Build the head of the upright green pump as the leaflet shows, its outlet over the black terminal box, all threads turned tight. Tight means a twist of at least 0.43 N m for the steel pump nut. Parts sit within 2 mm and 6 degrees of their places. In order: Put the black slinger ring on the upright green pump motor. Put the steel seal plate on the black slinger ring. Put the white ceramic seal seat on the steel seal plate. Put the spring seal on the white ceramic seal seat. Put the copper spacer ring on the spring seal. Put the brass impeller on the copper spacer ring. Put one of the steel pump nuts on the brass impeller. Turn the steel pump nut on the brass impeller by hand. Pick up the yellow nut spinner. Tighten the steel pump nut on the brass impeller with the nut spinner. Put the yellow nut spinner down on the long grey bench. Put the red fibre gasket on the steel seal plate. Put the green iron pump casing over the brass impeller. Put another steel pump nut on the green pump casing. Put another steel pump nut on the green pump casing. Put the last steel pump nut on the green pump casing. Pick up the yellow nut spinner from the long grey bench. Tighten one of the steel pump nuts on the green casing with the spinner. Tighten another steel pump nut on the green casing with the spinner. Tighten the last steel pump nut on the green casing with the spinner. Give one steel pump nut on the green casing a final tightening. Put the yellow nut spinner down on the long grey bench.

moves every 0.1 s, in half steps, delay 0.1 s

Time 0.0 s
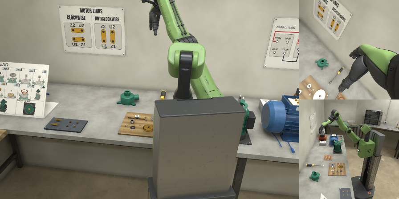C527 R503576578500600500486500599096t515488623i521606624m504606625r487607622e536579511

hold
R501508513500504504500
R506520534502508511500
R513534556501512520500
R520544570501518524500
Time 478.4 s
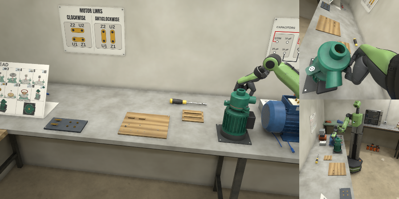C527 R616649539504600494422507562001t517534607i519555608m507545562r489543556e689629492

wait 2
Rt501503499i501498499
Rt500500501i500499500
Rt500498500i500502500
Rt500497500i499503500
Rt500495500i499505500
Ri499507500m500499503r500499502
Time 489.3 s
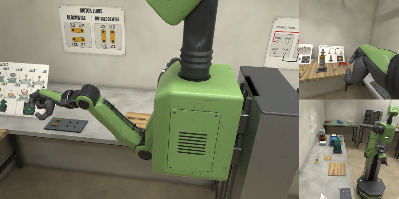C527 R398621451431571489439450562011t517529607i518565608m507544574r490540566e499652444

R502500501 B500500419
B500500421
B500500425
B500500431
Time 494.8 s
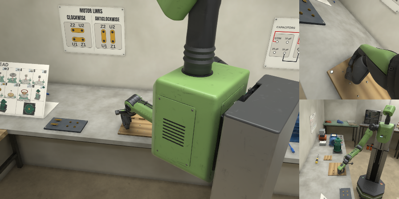C527 R468695538500600500464500593000t517535607i519556608m507544574r490540566e530644464

Rr500500497
Rt501504499i501496499m500500497r500500497
Rt500505498m500500497r500500497
Ri500495498m500500497r500500497
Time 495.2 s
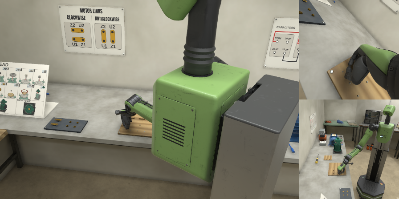C527 R468695538500600500464500593000t518535606i519556608m507544571r490540563e530644464

Rt500506497m500500497r500500497
R500500500
R502494501m500500497r500501497
R500486500
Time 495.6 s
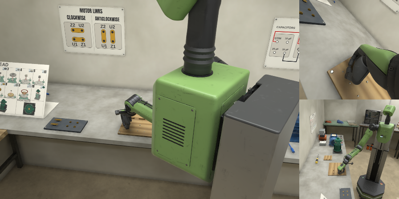C527 R468695538500600500464500593000t518535606i519556608m507544568r490540560e530644464

R500476500502502501500t501506498i501494497m500500497r500501498
R500470500
R500468500500504500500m500501498r500501499
R499464502
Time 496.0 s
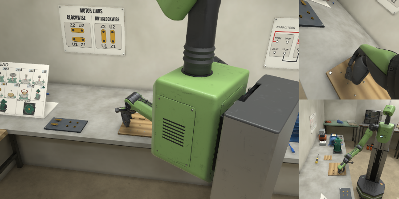C527 R468691538500600500465500594000t518535606i519556608m507544564r490542557e531644464

R499460502500504500500
R498466499
R499482497
hold
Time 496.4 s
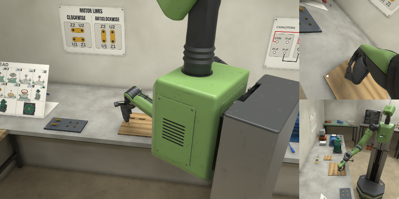C527 R468683538500600500468500595000t518535607i519555608m507545563r490542556e531643466

hold
hold
Rt500506497m499500502r499499502
hold
Rm499500502
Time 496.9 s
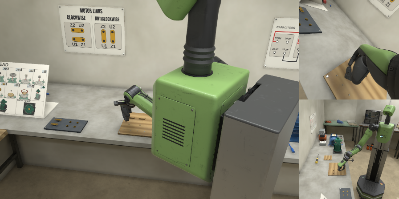C527 R468683538500600500468500595000t518535607i519556608m507545564r490542557e531643466

Rm499500502r499500502
Rm500500502
Rm500500502r499500502
Rm500500502r499500502
Rm499500502r499500502
Rm499500502r500500502
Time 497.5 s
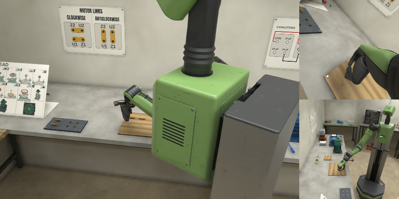C527 R468683538500600500468500595000t517535607i519556608m505544567r488541561e531643466

Rm500500502r500500502
Rm500500503r500500502
Rr500500502
R499496502m500500503r500500502
R492478505503500503500r500500502
R478456513506500507500
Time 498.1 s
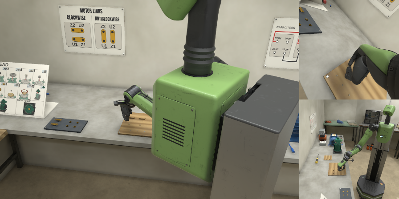C527 R468682539500600500468500595000t517535607i519556608m505543571r488541565e531643466

R460444521512496513500
R444440530517492517500
R435440535522488521500
R433438536524488522500
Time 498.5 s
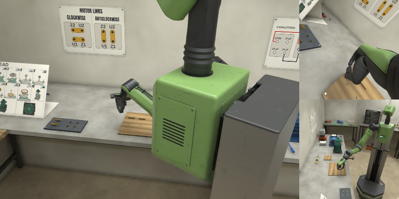C527 R458671544489599509465487593000t517535607i519556608m505543571r488541566e527641468

R434436533524488522500
R435430531523488524500
R436428527524490522500
R439426524524490522500
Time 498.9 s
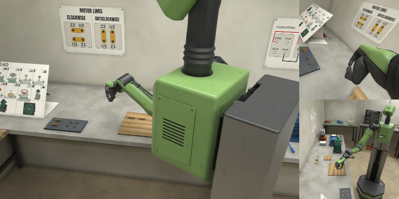C527 R443657551472593524461466586000t517535607i519556608m505543571r488541566e521637470

R445422522526490523500
R447420520526490523500
R449418517526490523500
R449418515526492523500
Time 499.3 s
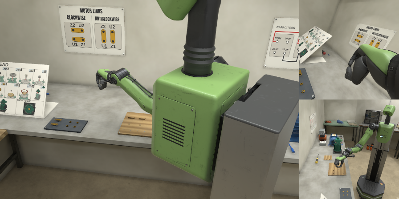C527 R431640556456582537462446575000t517535607i519556608m505543571r488541566e515633472

R457422511523492519500
R467434509520494516500
R481460504511496511500
hold
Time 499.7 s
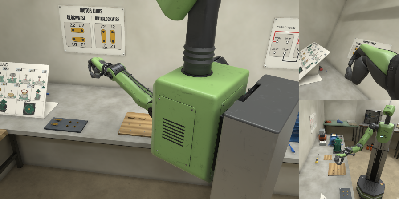C527 R422624559444569546467430563000t517535607i519556608m505543571r488541566e510629473

hold
hold
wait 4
B500500497
B500500491
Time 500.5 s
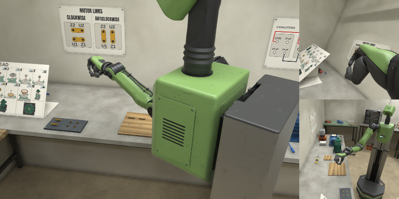C527 R422624559444568546467430563000t517535607i519556608m505543571r488541566e510628473

B500500481
R502500501 B500500471
R504500501 B500500462
R504500501 B500500453
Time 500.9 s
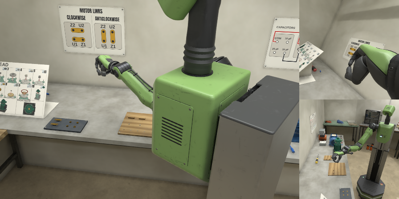C527 R437624567447568551472430566000t517535607i519556608m505543571r488541566e517628475

R502500501500500500500 B500500445
R502500501 B500500437
B500500431
B500500426
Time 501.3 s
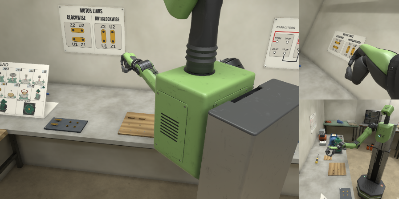C527 R467624580456568558482430569000t517535607i519556608m505543571r488541566e530628476

R503500499 B500500422
B500500418
B500500416
R500498500 B500500415
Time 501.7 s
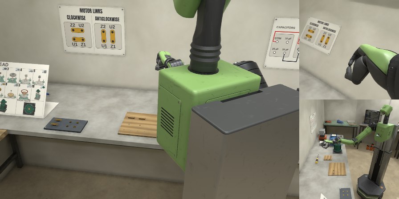C527 R516624589470568567499430571000t517535607i519556608m505543571r488541566e553628474

B500500416
B500500417
B500500420
B500500424
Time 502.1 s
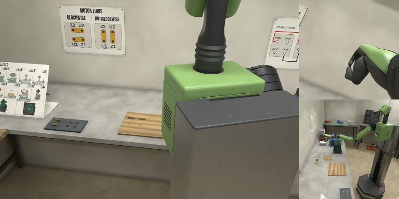C527 R568624587487568572516430569000t517535607i519556608m505543571r488541566e577628467

B500500429
B500500435
B500500442
B500500450
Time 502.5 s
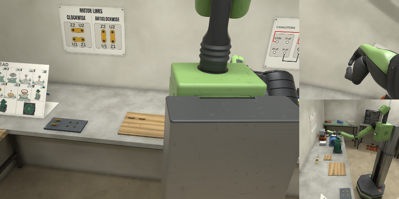C527 R610624576502568573529430565000t517535607i519556608m505543571r488541566e595628456

R497500501 B500500459
B500500468
B500500478
B500500487
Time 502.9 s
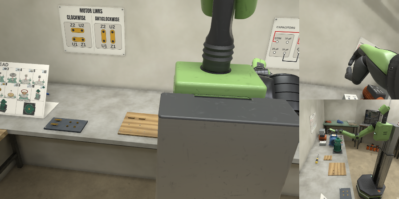C527 R632624566510568572537430561000t517535607i519556608m505543571r488541566e605628447

R497498501
hold
hold
R500500500
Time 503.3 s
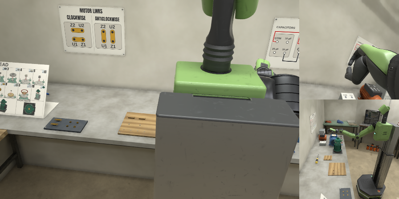C527 R635624565511568572537430561000t517535607i519556608m505543571r488541566e606628446

hold
hold
R477504493487500501500
R456508487473498503500
R440510479465496502500
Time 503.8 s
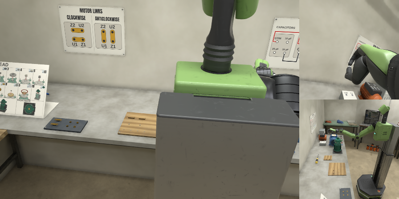C527 R632625564510573568538434565000t517535607i519556608m505543571r488541566e606628446

R438508472465494502500
R438508466465492502500
R440506460463492501500
R438504455463490501500
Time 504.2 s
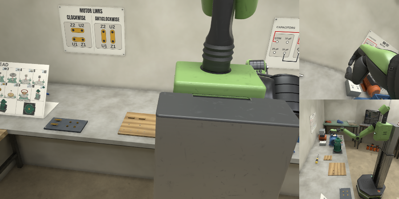C527 R619627557507587548535453581000t517535607i519556608m505543571r488541566e600629448

R438502450465490502500
R438502444465488502500
R440498438465486502500
R440496434465486502500
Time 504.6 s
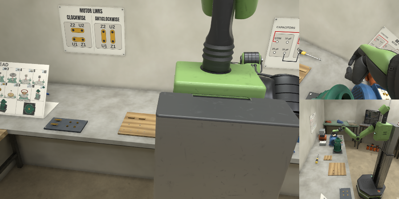C527 R607628545503597526528475593000t517535607i519556608m505543571r488541566e595629449

R442498433467486502500
R451514438471488504500
R462534449476490501500
R477550470485492501500
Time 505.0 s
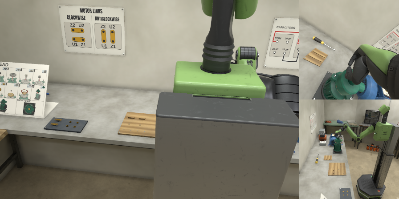C527 R596630530500600505519495598000t517535607i519556608m505543571r488541566e589630450

R491552490
R498534499
hold
hold
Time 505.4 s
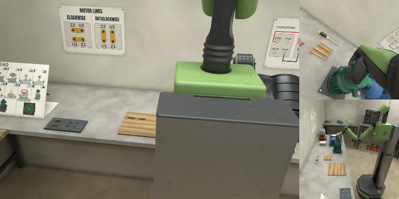C527 R594638528500600500516500599000t517535607i519556608m505543571r488541566e587634446

hold
R500500500
Rm500498499r501498499
Rm500500503r501500502
hold
Rm500500503r500500503
Rm500501503r499500503
hold
Rm499501503r500500503
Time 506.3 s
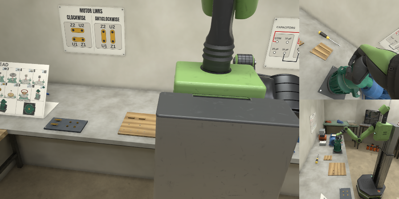C527 R594638528500600500516500599000t517535607i519556608m506542575r488541569e587634446

Rr500501503
Rm500501503
Rm500501503r500501503
hold
Rm500501503r500501503
Rr500501503
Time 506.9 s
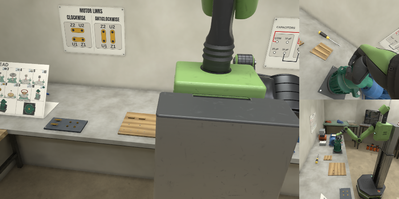C527 R594638528500600500517500599000t517535607i519556608m505543578r488542574e587634446

Rm500501503
R497492501
R497482501
R496472500
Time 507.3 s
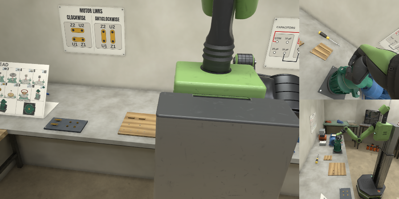C527 R594637528500600500516500599000t517535607i519556608m506543581r488543577e587634446

R494466500500498500500
R493462502
R495464502500498500500
R497476501
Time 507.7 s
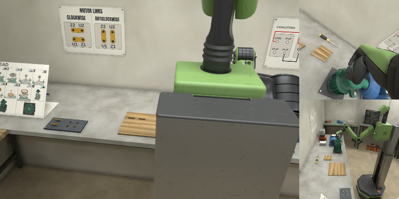C527 R593630528500600500515500599000t517535607i519555608m506543581r488543577e587631449

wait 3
Rm500498500r501498500
Rm500501503r500501503
hold
Rm499501503r500501503
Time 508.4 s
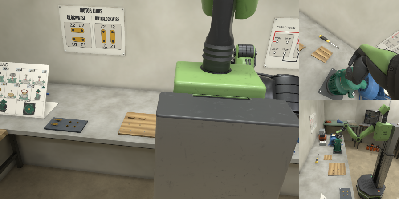C527 R593628528500600500515500599000t517535607i519555608m506542582r489542578e587629451

Rm499501503r500501503
Rr500501503
Rm500501503r500501503
Rm500502503r500502503
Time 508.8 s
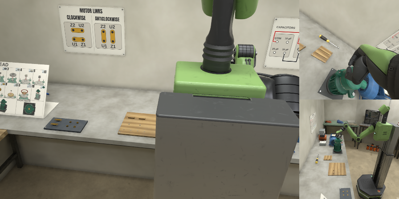C527 R593628528500600500515500599000t517535607i519555608m505543585r488544582e587629451

hold
Rm500502503r500502503
Rm500502503
Rm500502503r500502503
Rm500502503r500502503
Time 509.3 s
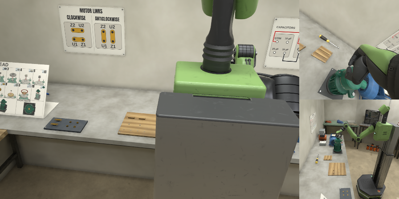C527 R593628528500600500515500599000t517535607i519555608m505545589r488546586e587629451

Rm500502503r500502503
Rm500502503r500502503
Rm500502503r500502503
Rm500503503r500503503
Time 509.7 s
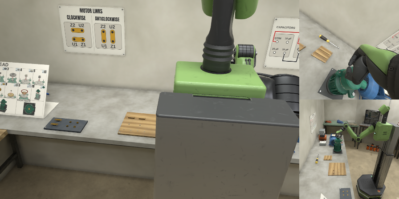C527 R593628528500600500515500599002t517535607i519555608m505547593r488549590e587629451

Rm500503503r500503503
hold
Rm500497500r500498500
Rm500500502r500498501
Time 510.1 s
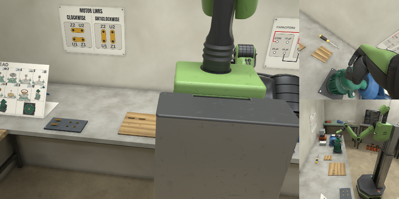C527 R593628528500600500515500599003t517535607i519555608m505550596r488552593e587629451

Rm499503503r500503503
Rm500503503r500503503
Rm500503503r500503503
Rm500503503r500503503
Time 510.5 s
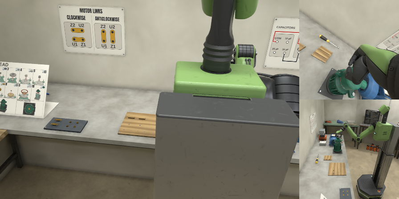C527 R593628528500600500515500599004t517535607i519555608m505551599r488553596e587629451

Rm500503503r500503503
Rm500503503r500503503
Rm500503503r500503502
Rm500503503r500504502
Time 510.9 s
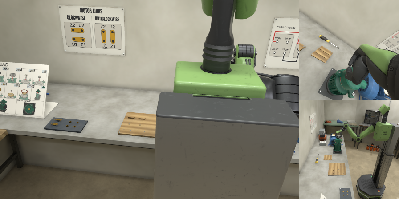C527 R593628528500600500515500599005t517535607i519555608m505554602r488556600e587629451

Rm500504503r500504502
Rm500504503r500504502
Rm500504503r500504502
Rm500504502r500504502
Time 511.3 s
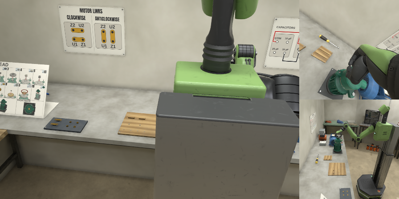C527 R593628528500600500515500599006t517537607i518557609m505559606r488561602e587629451

Rt500503497i501494497m500504502r500504502
Rm500504502r500504502
Rm500504502r500504502
Rm500504502r500504502
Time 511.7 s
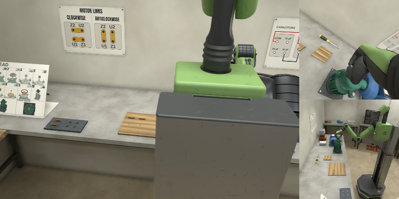C527 R593628528500600500515500599008t517537607i518557609m504564609r488566605e587629451

Rm500504502r499504502
hold
hold
hold
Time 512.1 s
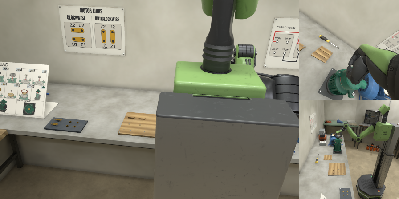C527 R593628528500600500515500599010t517537607i518557609m504569611r487571607e587629451

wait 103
Rm500498501r501498501
Rm500504502r501501501
Rr501504501
Rm500504502r500504501
Rm500504502r499504501
Rm501504502r499504501
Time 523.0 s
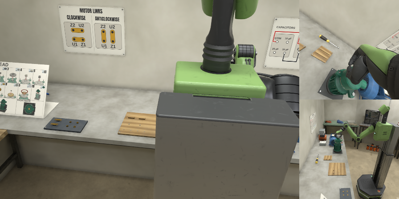C527 R593628528500600500515500599012t517537607i518557609m504572614r488574609e587629451

Rm501505501r499504501
Rm500505501r500504501
Rm500505501r500505501
Rm500505501r500505501
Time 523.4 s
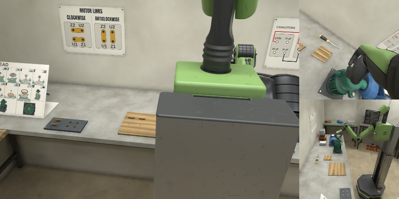C527 R593628528500600500515500599015t517537607i518557609m505578616r487578610e587629451

Rm500505501r500505501
hold
Rm499498501r500498501
Rm499502501r501498501
